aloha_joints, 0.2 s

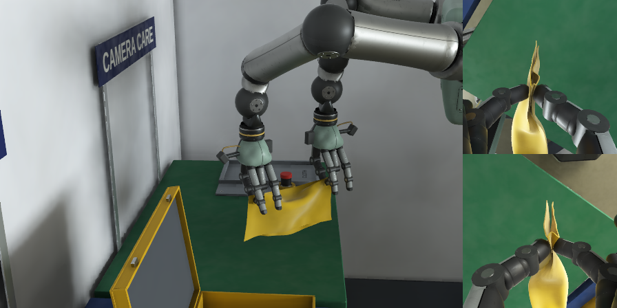R joints 104 -7 -110 99 -68 9 59, 405 98 207, 2 -2 -100, -73 69 -3, 1, tips 0 1 143, 23 77 145, 0 20 145, -23 77 145. L joints 109 38 -126 98 -64 11 -76, 552 252 206, 1 -2 -100, 72 -69 2, 1, tips 0 2 144, 23 -87 142, 0 -17 146, -23 -78 145. Torso joints 837. Base. Camera 193 1608 792, 27 -91 -32, -96 -28 -2
[1.902, 0.670, -2.191, 1.708, -1.111, 0.197, -1.329, 0.01, 0.000, 0.002, 0.144, 0.023, -0.087, 0.142, 0.000, -0.017, 0.146, -0.023, -0.078, 0.145, 1.809, -0.128, -1.915, 1.726, -1.192, 0.157, 1.031, 0.01, 0.000, 0.001, 0.143, 0.023, 0.077, 0.145, 0.000, 0.020, 0.145, -0.023, 0.077, 0.145, 0.837, 0.000, 0.000, 0.000]

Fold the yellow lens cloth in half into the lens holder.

[1.900, 0.664, -2.190, 1.702, -1.111, 0.199, -1.328, 0.00, 0.000, -0.004, 0.142, 0.023, -0.089, 0.139, 0.000, -0.008, 0.142, -0.023, -0.078, 0.145, 1.808, -0.124, -1.917, 1.727, -1.190, 0.157, 1.028, 0.00, 0.000, 0.005, 0.141, 0.023, 0.077, 0.145, 0.000, 0.013, 0.143, -0.023, 0.077, 0.145, 0.837, 0.002, -0.002, -0.007]
